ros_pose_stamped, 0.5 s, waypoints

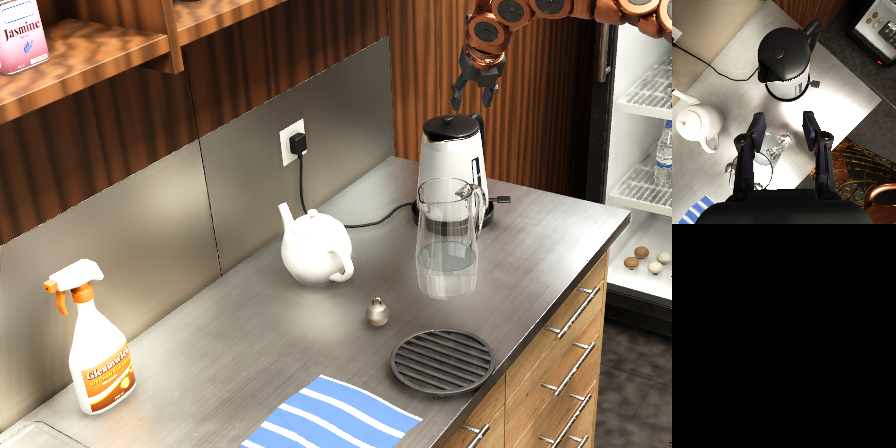R 425 -501 329, 4 -49 -87, -100 -1 -4, 48. Camera 883 1065 991, -10 -87 -49, -98 16 -8
pose: {position: {x: 0.4252, y: -0.5007, z: 0.3289}, orientation: {x: 0.682, y: -0.686, z: 0.194, w: 0.165}}
gripper: {position: 0.0476}

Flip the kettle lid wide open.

pose: {position: {x: 0.4324, y: -0.6060, z: 0.2848}, orientation: {x: 0.711, y: -0.647, z: 0.215, w: 0.173}}
